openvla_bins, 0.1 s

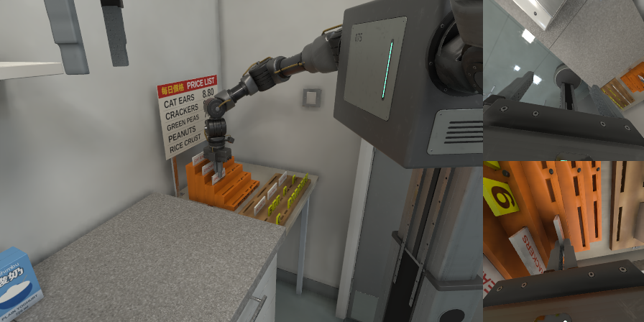R -98 57 1208, 2 92 39, 89 16 -43, 5. L -169 -122 338, 2 92 38, -3 -38 92, 110. Base. Camera 1435, -2 -92 -38

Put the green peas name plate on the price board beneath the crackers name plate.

128 128 128 128 128 128 0 128 128 128 128 128 128 255 128 128 128
